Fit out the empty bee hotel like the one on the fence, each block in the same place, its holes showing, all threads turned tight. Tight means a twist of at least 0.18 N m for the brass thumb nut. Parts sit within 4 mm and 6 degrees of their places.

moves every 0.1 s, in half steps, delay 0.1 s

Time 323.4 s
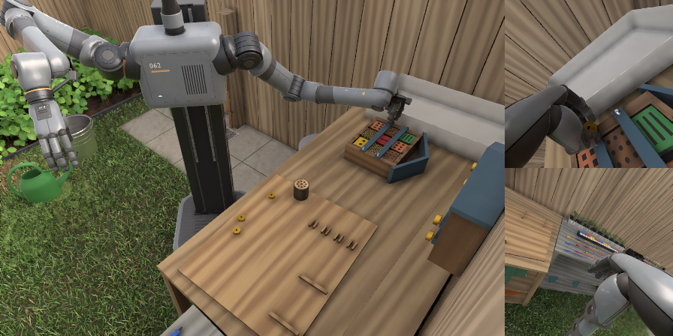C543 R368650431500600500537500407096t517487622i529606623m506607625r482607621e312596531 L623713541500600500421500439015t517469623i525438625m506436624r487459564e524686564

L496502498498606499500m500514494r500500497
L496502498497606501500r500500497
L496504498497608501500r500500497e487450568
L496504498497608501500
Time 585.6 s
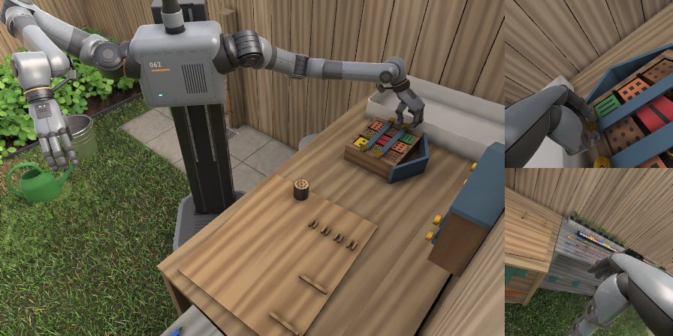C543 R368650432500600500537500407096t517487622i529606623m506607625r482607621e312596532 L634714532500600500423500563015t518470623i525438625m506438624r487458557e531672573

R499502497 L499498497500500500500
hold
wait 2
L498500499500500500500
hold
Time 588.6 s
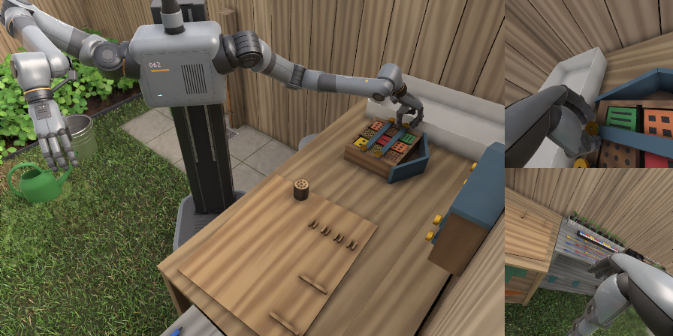C543 R368650432500600500537500407096t517487622i529606623m506607625r482607621e312596531 L634714531500600500400500501026t517475623i525433625m506432625r487460567e528680568

L500500500500502500500t499496500i499507499m500505500
Li500501500m500505500
L498500499t500501500i500501500m500501500
R497500501 L498500499500502500500t501487496i499507497m500506497r500500499
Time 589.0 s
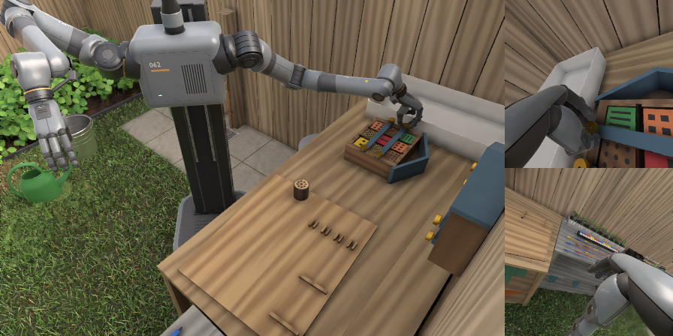C543 R368650432500600500537500407096t517487622i529606623m506607625r482607621e312596531 L634714531500600500400500502020t517473624i525436625m506436625r487460567e528680568

L498500499t503475491i499514495m500511494r500500497
L498498499500504500500t503473490i499515495m500513494
L498498499500508500500t503476491i499513496m500512495r500500497
L498498499498518499500r500500497
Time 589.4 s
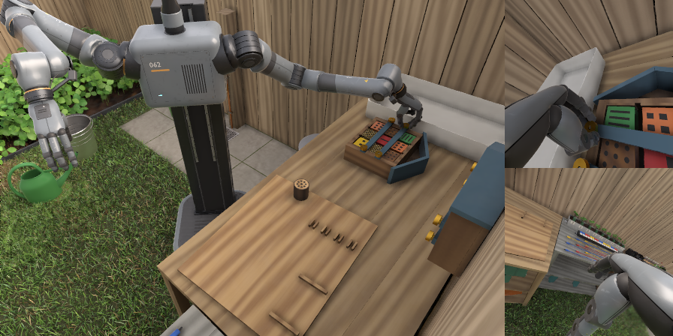C543 R368650432500600500537500407096t517487622i529606623m506607625r482607621e312595532 L634714531500600500400500505016t517470623i525438624m506437624r487460564e528680569

L498498499498526499500r500500497
L498498499500530500500t502473489i499515494m500513494r500500497
L499498497500530500500t502471487i499518493m500515493r500500497
L498498499500530500500t502468485i498519492m500517492
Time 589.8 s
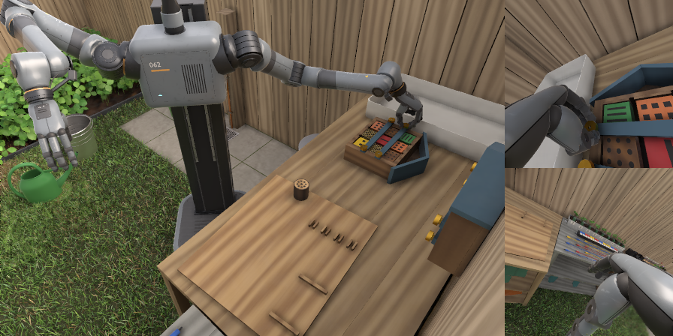C543 R367650432500600500537500407096t517487622i529606623m506607625r482607621e312595532 L634714531500600500403500525015t519469623i525438624m506437624r487460560e528677571

L498498499500528500500r500499498
L498498499500522500500r500499498
L498498499500514500500t499468486m500515493
L498498499500512500500
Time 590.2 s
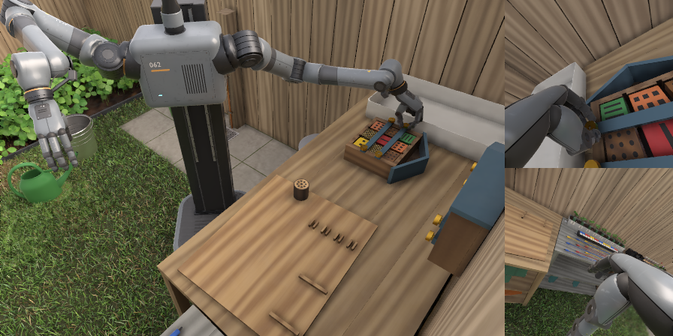C543 R368650432500600500537500407096t517487622i529606623m506607625r482607621e312595532 L634714532500600500408500540014t521469623i525437624m506438624r487459557e529675573

L496498498500512500500r500499499
L498498499500510500500
L498498499500510500500
L498498499500512500500
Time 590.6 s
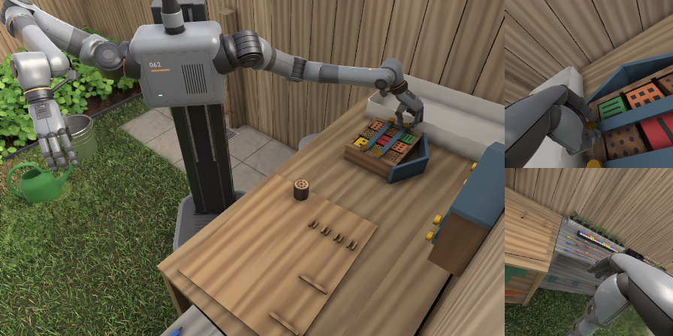C543 R367650432500600500537500407096t517487622i529606623m506607625r482607621e312595532 L634714531500600500411500546014t521469623i525437624m506438624r486458556e529674573

L498498499500512500500
L498498499500510500500t497468486
L498498499500510500500
L498498499500512500500
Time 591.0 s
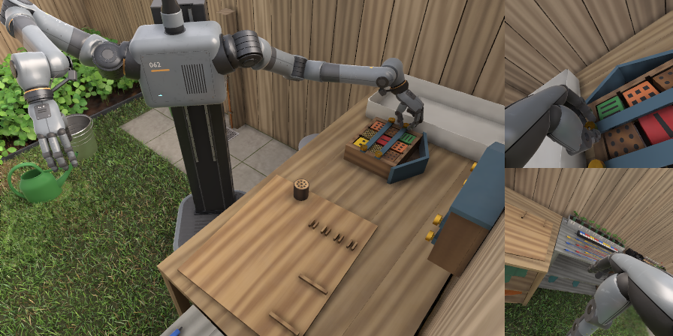C543 R367650432500600500537500407096t517487622i529606623m506607625r482607621e312595532 L633714531500600500415500553013t519468623i525440623m506437624r486458556e530673574

R501500498 L500498504500510500500t498468485i499515494m500517492
L501498503500506500500
L501498503500504500500
hold
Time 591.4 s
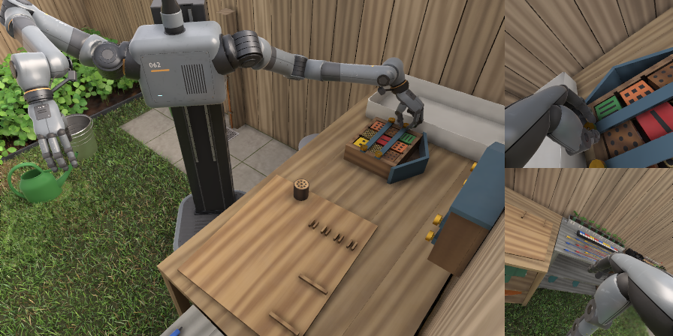C543 R367650431500600500537500407096t517487622i529606623m506607625r482607621e312596531 L633714531500600500418500557013t519468623i525441623m506436624r486458556e530673574

hold
L501498503500506500500
L501498503500512500500
L501498503500516500500
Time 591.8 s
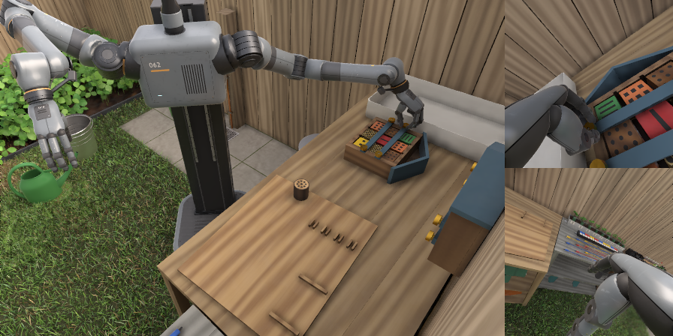C543 R367650431500600500537500407096t517487622i529606623m506607625r482607621e312596531 L633714531500600500419500559013t519468623i525441623m506436624r486458556e530673574

L501498503500516500500
hold
hold
Lt497469485m500518491
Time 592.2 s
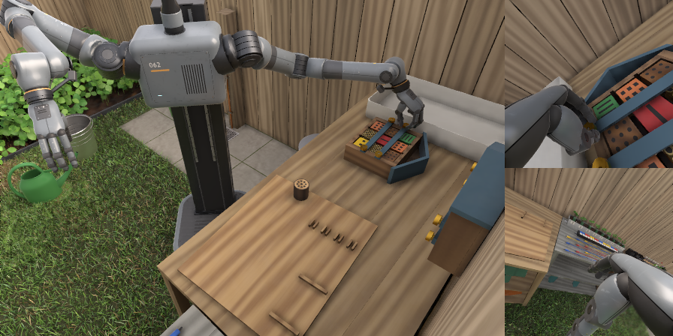C543 R367650431500600500537500407096t517487622i529606623m506607625r482607621e312596531 L633714531500600500424500565013t519468623i525441623m506436624r486458556e531671574

hold
L500500500500500500500
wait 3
L500500500500500500500
Lt496469486i499514495
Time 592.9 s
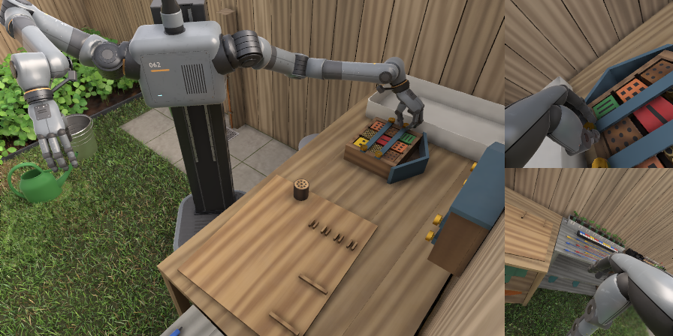C543 R368650431500600500537500407096t517487622i529606623m506607625r482607621e312596531 L633714531501600500423500564013t519468622i525441623m506436624r486458556e531672574

hold
hold
Lt498470487i499513495
L502500501500504500500t497485495i500506498m500509497
L501498503500506500500t501500500i500499500m500501500
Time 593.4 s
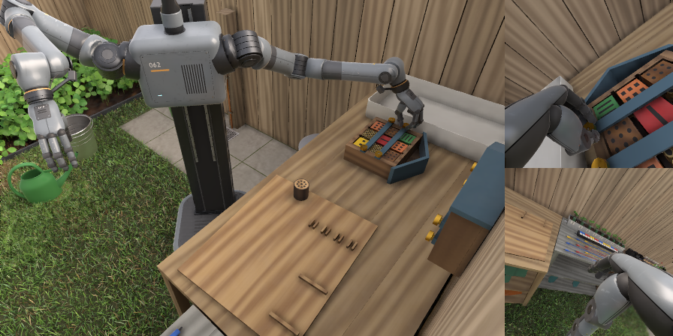C543 R367650431500600500537500407096t517487622i529606623m506607625r482607621e312596531 L633714531501600500423501564014t518469623i525441624m506436624r486458556e531672574

L501498503t500501500m500499500
L501498503501504503500t499501500i500499500m500499500
Lt499501500i500499500m500498500
Lt499502500i500497500m500497500
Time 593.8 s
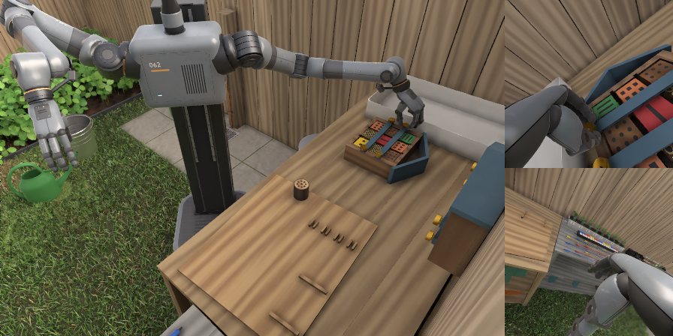C543 R367650431500600500537500407096t517487622i529606623m506607625r482607621e312596531 L633714531500600500425500566019t519471623i525438624m506434625r486458556e532671573

Lt498509500i501490500m500491499r500501504
Lt497510500i501488500r500501505
Lt498506500i501491500m500496500r500500506
Lt499501500i500497500m500501500r500501506
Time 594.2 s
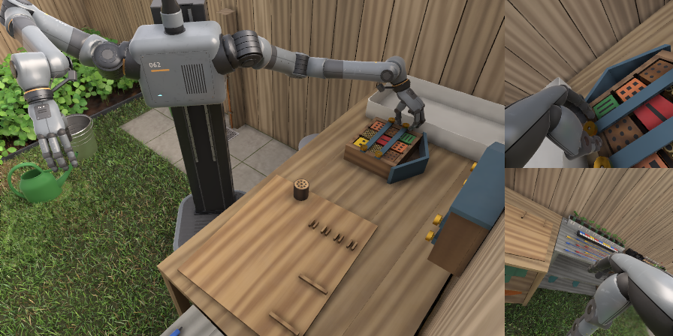C543 R368650432500600500537500407096t517487622i529606623m506607625r482607621e312596531 L633714531500600500425500566037t517480623i526427624m506426624r487459561e532671574

Li500501500r500501505
Lm500501500
L500492500
L500482500
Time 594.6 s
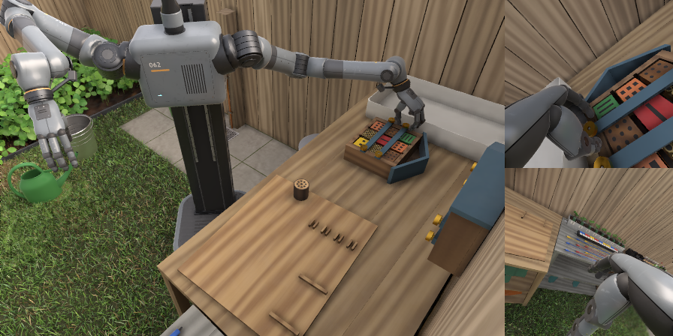C543 R368650431500600500537500407096t517487622i529606623m506607625r482607621e312596531 L633713531500600500425500566035t517479623i526428624m506427624r487460566e532671574

L500472500
L500462500
L500468500
L500484500
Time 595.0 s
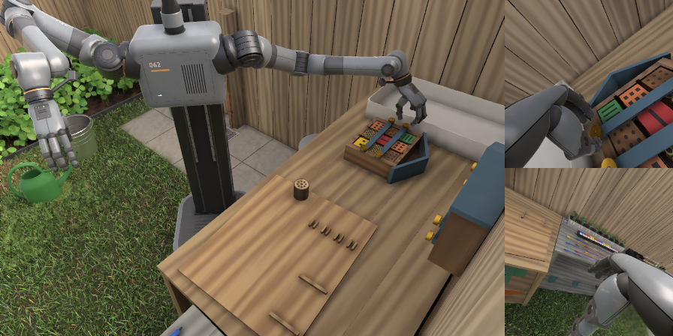C543 R367650431500600500537500407096t517487622i529606623m506607625r482607621e312596531 L633706531500600500425500566035t517479623i526428624m506427624r487460566e533669575

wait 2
Li500499501
Lt500504501i501494502m500505498
Lt500515502i502483502m500519486
Lt500526501i502477501m500525469
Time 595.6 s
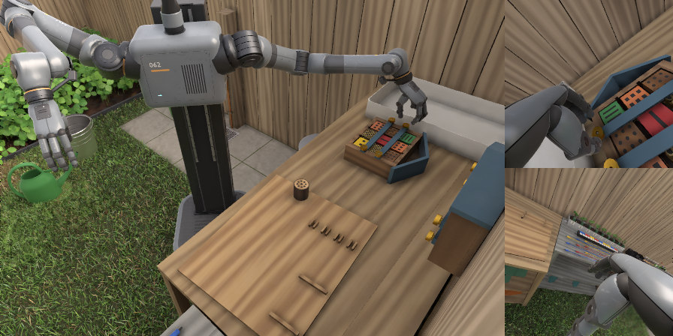C543 R367650431500600500537500407096t517487622i529606623m506607625r482607621e312596531 L633706531500600500425500566038t517481624i526423626m506431623r487460566e533668575

Lt500527498i502477498m500522458
Lt500519497i501484497m500511470
hold
Lm500501494
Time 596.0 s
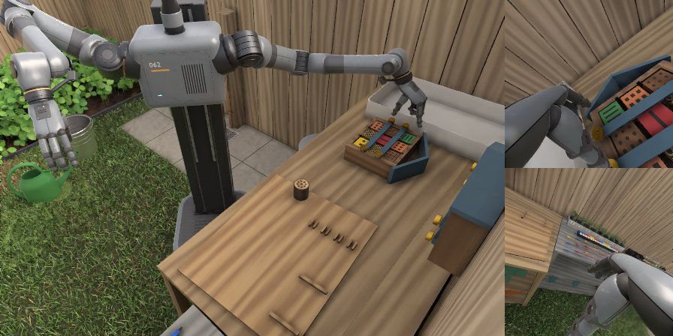C543 R368650431500600500537500407096t517487622i529606623m506607625r482607621e312596531 L633706531500600500425500566066t517510623i529398625m506457580r487460566e533668575

Lm500499496
hold
hold
hold
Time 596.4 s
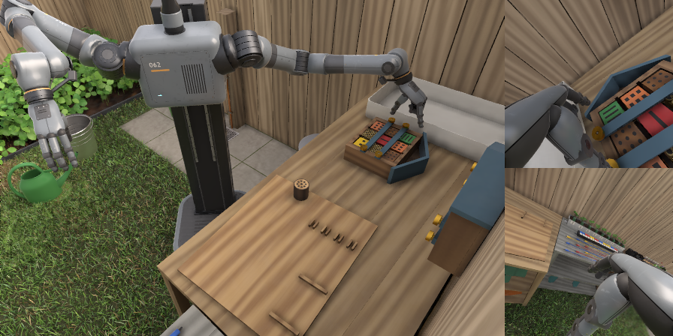C543 R367650431500600500537500407096t517487622i529606623m506607625r482607621e312596531 L633706531500600500425500566070t516512622i529396624m506456575r487460566e533668575

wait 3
L481500488500508500500t500489502i499505501
L461500475500516500500t500483502i499510501
L443500463500522500500t500483501i499511500
L429500454500528500500t500493500i499508499
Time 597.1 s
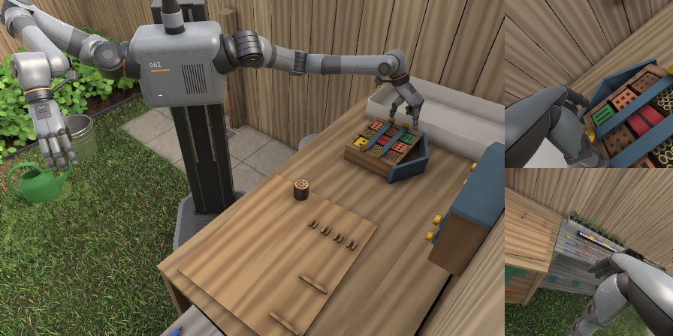C543 R368650432500600500537500407096t517487622i529606623m506607625r482607621e312596531 L626706526500600500432500573050t517497624i528407626m506456575r487460566e530670577

L420500447500534500500t500496500i499508499
L415500442500536500500t500489500i499508500m500500499
L415500442499536502500t500498500i500501500m500500499
L413500443499538502500i500501500m500501500
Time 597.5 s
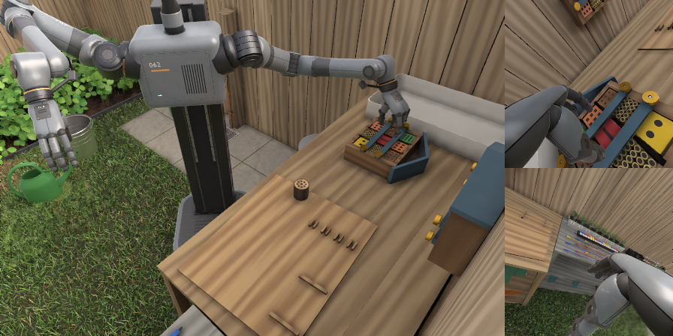C543 R367650431500600500537500407096t517487622i529606623m506607625r482607621e312596531 L609706514501600501453500588037t517489624i527415625m506456574r487460566e524673580

L413500443499538502500m500500501
L415500442499536502500i500501500
L413500441499536502500
L415500442499536502500
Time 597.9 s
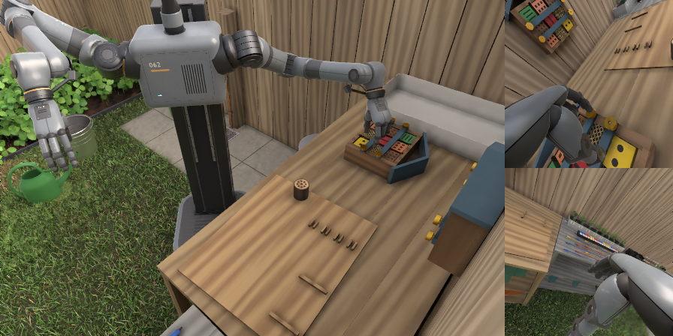C543 R367650432500600500537500407096t517487622i529606623m506607625r482607621e312596531 L590706501501600500478500598041t516493624i527414625m506456575r487460566e521674581

L414500444499536502500
L414498444500536500500
L415498442500536500500
L415500442499536502500
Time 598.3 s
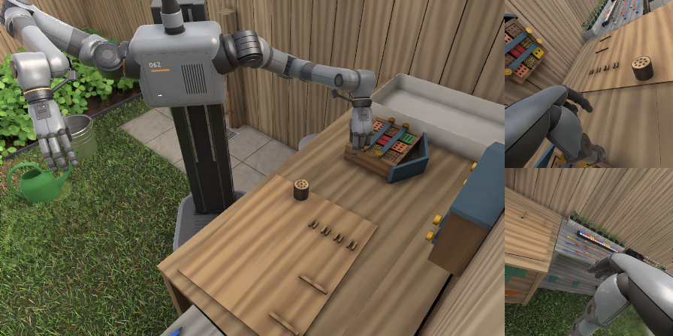C543 R367650432500600500537500407096t517487622i529606623m506607625r482607621e312596531 L572706488501600500506500600041t516493623i527414625m506456575r487460566e522675580

L416500445499536502500
L416500445500536500500
L415500442500536500500
L415498442499536502500
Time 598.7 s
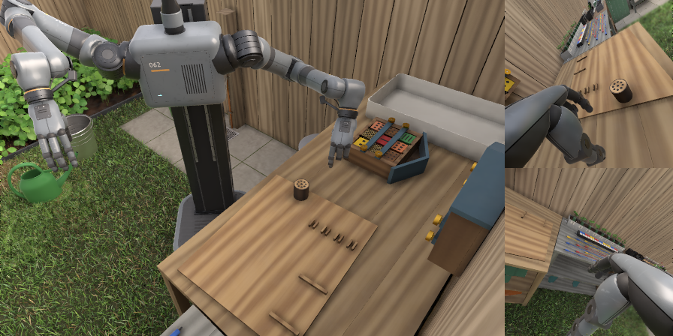C543 R367650432500600500537500407096t517487622i529606623m506607625r482607621e312596531 L554706475501600500532499595041t516493623i527414625m506456575r487460566e527675575

L414498444499536502500
L418502446500536500500
L425512449500534500500
L434522454499530502500
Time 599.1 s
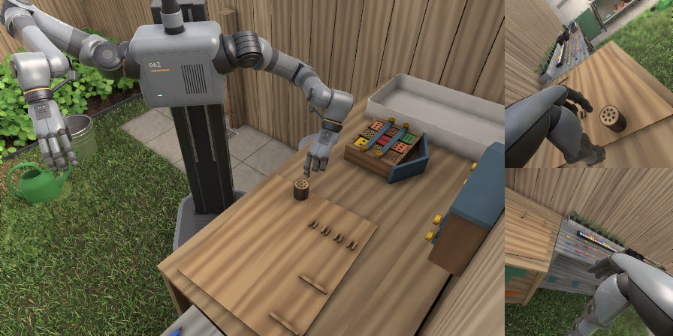C543 R367650431500600500537500407096t517487622i529606623m506607625r482607621e312596531 L536707462501600501556499583041t517493623i527414625m506456575r487460566e534676565

L455532470499522502500
L477536483499514502500
L491524495
L498506499498502499500
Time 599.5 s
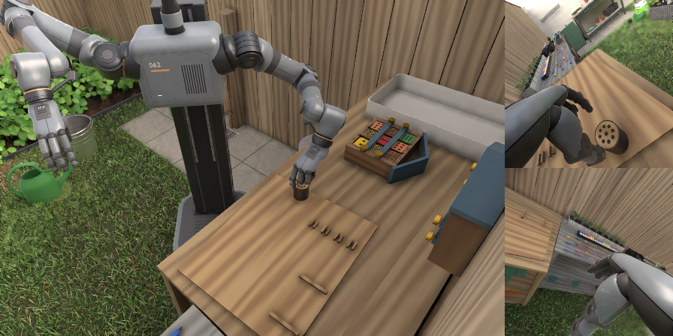C543 R367650431500600500537500407096t517487622i529606623m506607625r482607621e312596531 L529714457500600500566500575041t516493623i527414625m506456575r487460566e536677560

hold
L500500500
R500500500 L501502503
L503510508
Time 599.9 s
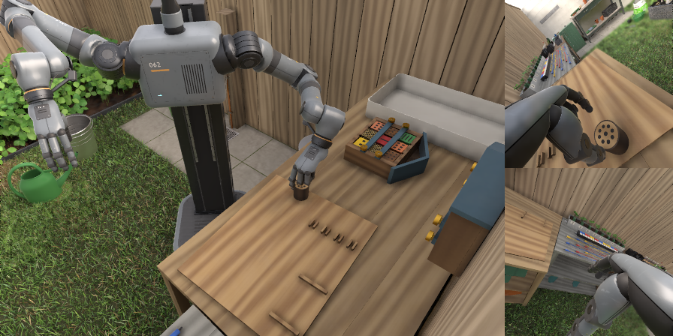C543 R367650431500600500537500407096t517487622i529606623m506607625r482607621e312596531 L529714458500600500566500575041t516493623i527414625m506456575r487460566e536677560

L505516512
L503522511
L503526508
L500526504
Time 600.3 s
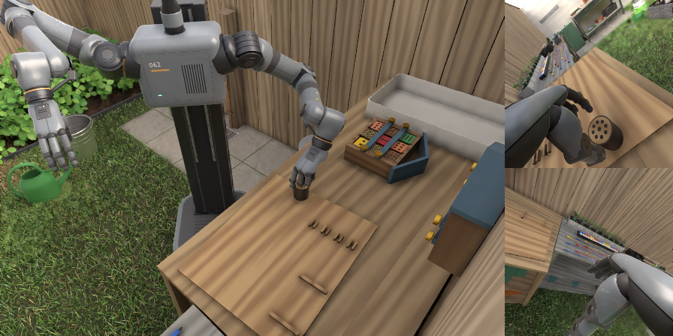C543 R368650432500600500537500407096t517487622i529606623m506607625r482607621e312596531 L530718460500600500566500575041t516493623i527414625m506456575r487460566e534678563

L499522502
L500512500
L500504500
hold
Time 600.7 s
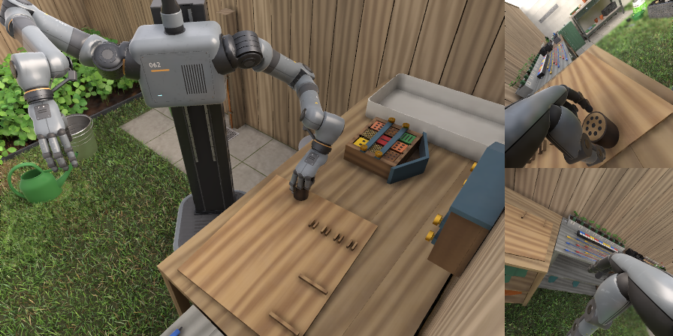C543 R367650432500600500537500407096t517487622i529606623m506607625r482607621e312596531 L530721460500600500566500575041t516493623i527414625m506456575r487460566e534678563

hold
Lt501498500i500503500
Lt500496500i499505500
hold
Lt500497500i500505500
Lt500497500i499505500
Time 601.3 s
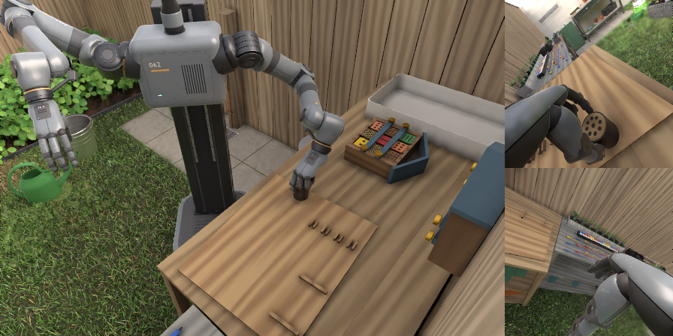C543 R367650432500600500537500407096t517487622i529606623m506607625r482607621e312596531 L530721460500600500566500575036t517490623i527419625m506456575r487460566e533678563

Lt500497500i499505500
Lt500497500i500505500
Lt500501500i500501500
Lt501496500i500505499m500500498
Lt501490499i500509498m500501497r500500497
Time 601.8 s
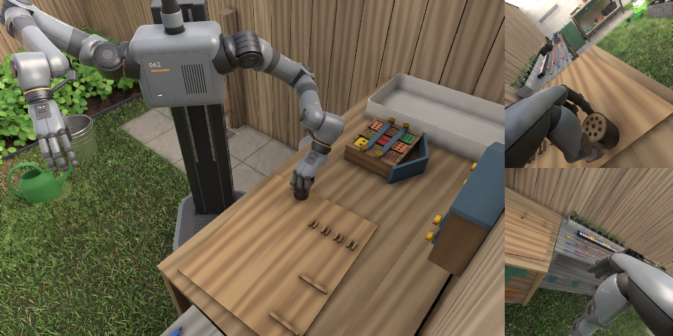C543 R367650432500600500537500407096t517487622i529606623m506607625r482607621e312596531 L530721460500600500566500575032t517488624i526424625m506456575r487460566e534678563

Lt501488499i499511498m500500497
Lm500500497r500500497
Lt501487499i499512498m500500497r500500497
Lm500500497
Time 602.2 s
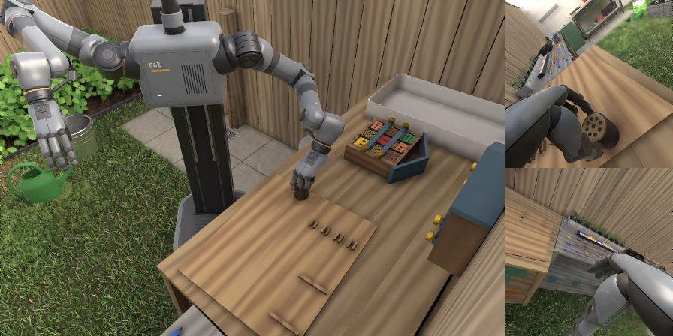C543 R368650432500600500537500407096t517487622i529606623m506607625r482607621e312596531 L530721460500600500566500575030t516487623i526425625m506456571r487459562e534678563

Lm500500497r500500497
L500496500
L500484500m500500497r500499497
L500468500
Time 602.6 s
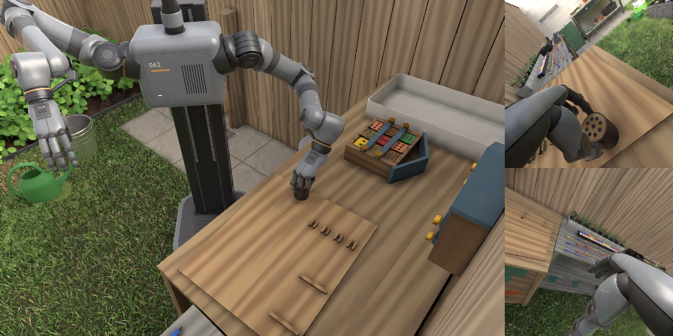C543 R368650432500600500537500407096t517487622i529606623m506607625r482607621e312596531 L530720460500600500566500575030t516487623i526425625m506456568r487459559e534678563

L500446500t503487499m500500497r500499498
L502428501
L511414506500496500500
L525410509502492501500m500499498r500499499
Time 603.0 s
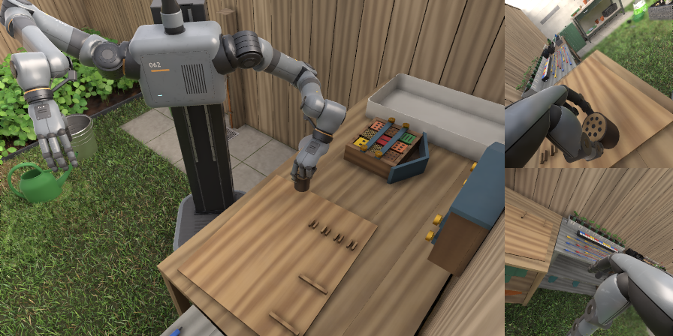C543 R367650431500600500537500407096t517487622i529606623m506607625r482607621e312596531 L531705460501600499565500576029t516486624i526425625m506456565r487458557e536675562

L550428517502486501500
L576450524500480500500
L589476529500476500500
L595492530500476500500
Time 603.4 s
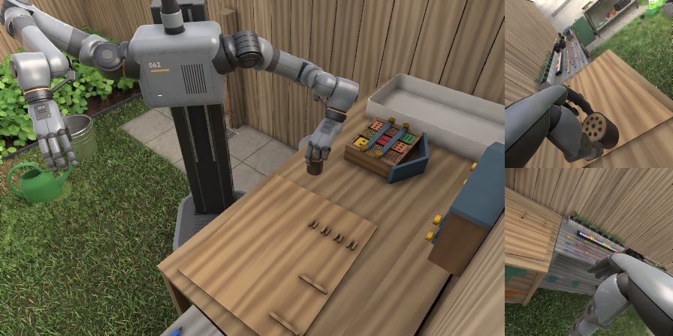C543 R367650432500600500537500407096t517487622i529606623m506607625r482607621e312596531 L545694465500600500554500584030t516486624i526425625m506455563r486457556e537673564

L597500531500478500500
L600500530500478500500
L600500530501476498500
L598500529501476498500e508486502
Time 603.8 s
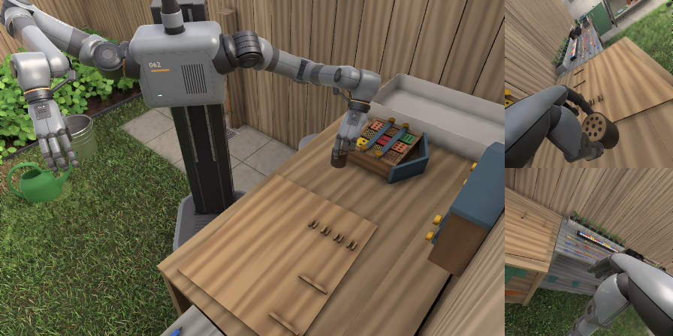C543 R368650431500600500537500407096t517487622i529606623m506607625r482607621e312596531 L567694473500600500538500592030t516486624i526425625m506455563r486457556e536672566

L597498531501478498500
L597498531501478498500
L597498531500476500500
L597500531500476500500
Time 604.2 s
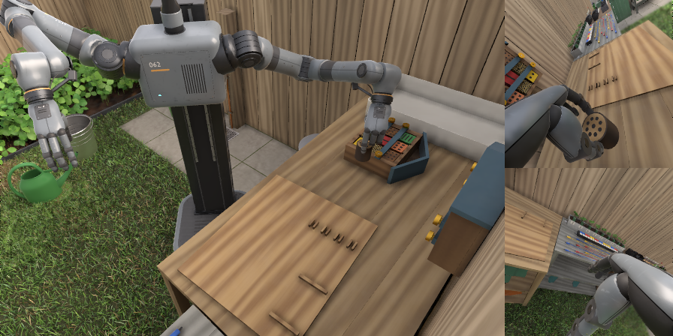C543 R368650432500600500537500407096t517487622i529606623m506607625r482607621e312595531 L588694480500600500522500598030t516486624i526425625m506455563r486457556e539670565

L600500530501476498500
L597498531501478498500
L597498531501478498500
L597500531501476498500
